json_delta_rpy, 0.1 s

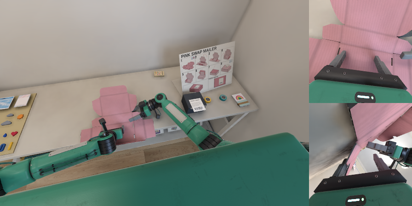R 545 44 846, -12 94 -31, -93 1 38, 80. L 486 152 820, 68 0 -74, 1 -100 0, 90. Base. Head -12 55. Camera 124 -14 1548, 56 -12 -82, -21 -98 0

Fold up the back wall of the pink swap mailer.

{"right": {"position": {"x": -1.1, "y": 1.0, "z": -1.8}, "rotation": {"roll": -1.5, "pitch": -1.5, "yaw": 0.8}}, "left": {"position": {"x": 0.2, "y": 0.3, "z": 0.3}}}
